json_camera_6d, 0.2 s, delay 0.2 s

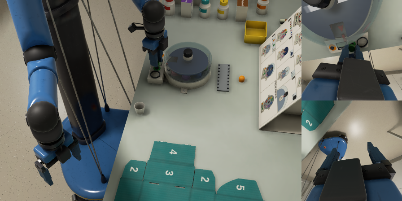R -247 187 1150, 5 66 75, -66 59 -47, 94. L 21 -149 1537, 5 67 74, -56 64 -53, 21. Base. Camera 1113, -5 -66 -75
{"right": {"position": [-0.247, 0.187, 1.150], "rotation": [0.752, 0.465, -0.467, -0.657, 0.586, -0.475], "gripper": 0.094}, "left": {"position": [0.021, -0.149, 1.537], "rotation": [0.829, 0.386, -0.405, -0.557, 0.638, -0.531], "gripper": 0.021}, "base": [0.000, 0.000, 0.000]}

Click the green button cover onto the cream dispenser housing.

{"right": {"position": [-0.247, 0.187, 1.150], "rotation": [0.752, 0.465, -0.467, -0.657, 0.586, -0.475], "gripper": 0.094}, "left": {"position": [0.022, -0.139, 1.547], "rotation": [0.828, 0.387, -0.405, -0.558, 0.638, -0.531], "gripper": 0.012}, "base": [0.000, 0.000, 0.000]}
